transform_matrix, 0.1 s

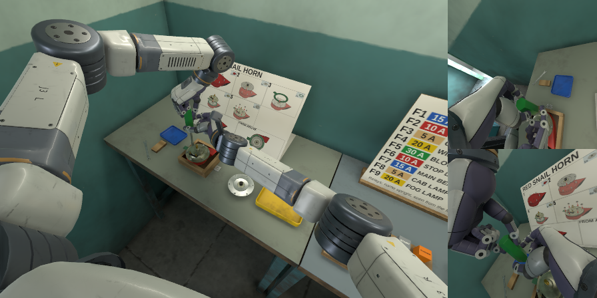R 581 363 165, -5 95 -31, 100 6 0, 23, tips 15 21 124, 15 74 126, 6 43 74, -10 40 66, -22 39 59. L 577 368 207, 0 0 -100, 54 -84 0, 12, tips 15 -27 124, 16 -63 125, 7 -45 63, -10 -43 56, -22 -42 51. Base. Head 24 48. Camera 122 33 645, 61 27 -74, 41 -91 0
right matrix: -0.015 0.998 -0.055 0.581 0.310 0.057 0.949 0.363 0.951 -0.003 -0.310 0.165; gripper: 0.023; thumb: 0.015 0.021 0.124; index: 0.015 0.074 0.126; middle: 0.006 0.043 0.074; ring: -0.010 0.040 0.066; little: -0.022 0.039 0.059
left matrix: 0.839 0.545 0.001 0.577 0.545 -0.839 0.001 0.368 0.001 0.000 -1.000 0.207; gripper: 0.012; thumb: 0.015 -0.027 0.124; index: 0.016 -0.063 0.125; middle: 0.007 -0.045 0.063; ring: -0.010 -0.043 0.056; little: -0.022 -0.042 0.051
base: 0.000 0.000 0.000
head: 0.420 0.838

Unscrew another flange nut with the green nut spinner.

right matrix: -0.014 0.998 -0.055 0.581 0.309 0.057 0.949 0.363 0.951 -0.003 -0.310 0.164; gripper: 0.017; thumb: 0.015 0.025 0.124; index: 0.015 0.068 0.126; little: -0.021 0.039 0.059
left matrix: 0.840 0.543 0.001 0.577 0.543 -0.840 0.001 0.368 0.001 0.000 -1.000 0.207; gripper: 0.000; thumb: 0.017 -0.036 0.122; index: 0.017 -0.054 0.123; little: -0.021 -0.041 0.051
head: 0.418 0.837
